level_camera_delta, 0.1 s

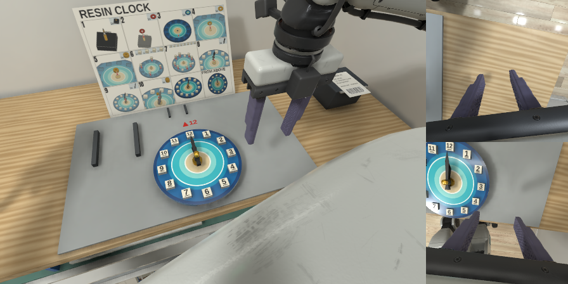R 111 310 268, -1 100 1, 96 1 28, 70. L -499 342 127, 0 100 1, -82 0 -57, 50. Base. Head -32 52. Camera 470, 0 79 62, 100 0 0

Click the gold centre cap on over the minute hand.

R508498499500500499500 L499500500 B500500500
